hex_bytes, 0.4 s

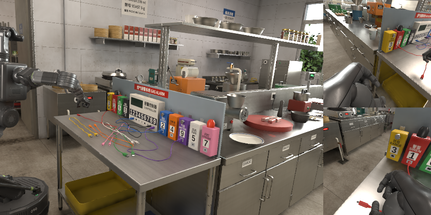R -598 451 1898, -38 87 32, 64 0 76, 10, tips 18 29 106, 18 65 108, 6 44 74, -10 40 66, -22 39 60. L -787 392 2178, 22 74 -63, -95 0 -33, 13, tips 15 -27 124, 15 -66 125, 6 -44 74, -10 -41 66, -21 -39 59. Base. Camera 526, 1 21 98, 100 -6 0

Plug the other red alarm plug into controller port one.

7D1806B0E800800800E38800800800800800800800800800800800800800800800800800800800800800DC7800800800800800800800800800800800800800800800800800800
